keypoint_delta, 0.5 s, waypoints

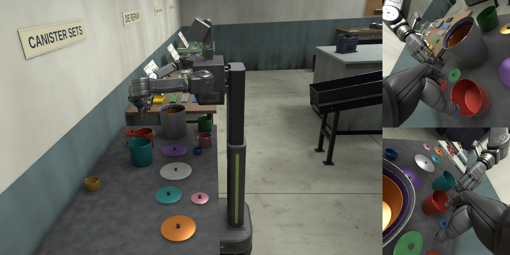R -319 673 1858, -10 99 1, -14 0 -99, 63, tips 13 2 105, 18 77 106, 3 77 105, -11 77 102, -23 79 90. L -343 674 1689, -10 99 1, -15 -1 -99, 63, tips 13 -2 104, 17 -77 106, 4 -77 105, -11 -77 102, -23 -78 90. Base. Camera 908, -2 41 91, 100 5 0

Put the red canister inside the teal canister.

R500561499499499497500499505t500500500i500499500m500501500r500500500l500500500 L499561499501500506500500497t500500500i500500499m500500500r500500500l500500500 B500500500
